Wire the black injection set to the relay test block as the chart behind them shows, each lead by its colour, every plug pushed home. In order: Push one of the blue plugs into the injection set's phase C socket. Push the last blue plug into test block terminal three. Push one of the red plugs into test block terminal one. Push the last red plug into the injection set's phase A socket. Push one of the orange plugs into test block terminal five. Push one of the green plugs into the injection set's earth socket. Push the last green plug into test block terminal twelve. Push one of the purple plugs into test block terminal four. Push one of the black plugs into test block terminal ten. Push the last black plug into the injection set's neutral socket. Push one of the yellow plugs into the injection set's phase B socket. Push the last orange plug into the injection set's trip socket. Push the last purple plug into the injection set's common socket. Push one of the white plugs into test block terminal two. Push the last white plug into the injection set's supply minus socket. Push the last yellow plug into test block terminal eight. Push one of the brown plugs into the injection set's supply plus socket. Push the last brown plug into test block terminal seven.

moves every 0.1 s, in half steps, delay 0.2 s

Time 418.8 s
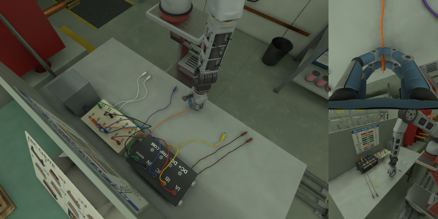C563 R540693359500600499457501590000t518495646i518504645m482510645r482489645e534535379

R471416449470484498500
R467428447468482499500
R467438447465480503500
R467446447465480505500
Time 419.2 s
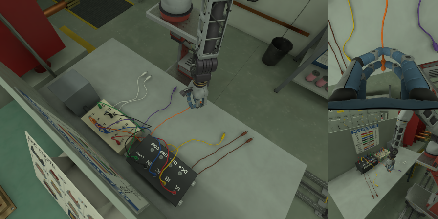C563 R535674349503598482449518584000t518495646i518504645m482510645r482489645e527521388

R469454449467482505500
R469458449467482507500
R469464451466482509500
R469468449466484511500
